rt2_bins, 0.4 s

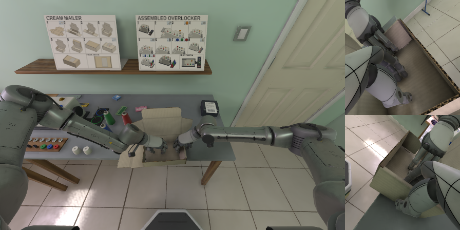R 485 -67 785, 0 -1 -100, -8 100 -1, 22, tips 17 43 133, 25 81 135, 6 81 135, -11 81 131. L 477 86 780, 10 0 -100, -10 99 -1, 33, tips 14 -26 135, 25 -75 136, 6 -75 135, -12 -75 131. Base. Head 0 46. Camera 134 -1 1447, 69 0 -72, 0 -100 0

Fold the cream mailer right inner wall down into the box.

0 128 127 133 127 128 128 252 128 130 128 128 125 127 128 126 128 128 127 127 128 128 128 128 128 128 136 129 128 128 128 128 128 128 128 128 128 128 128 128 128 128 128 128
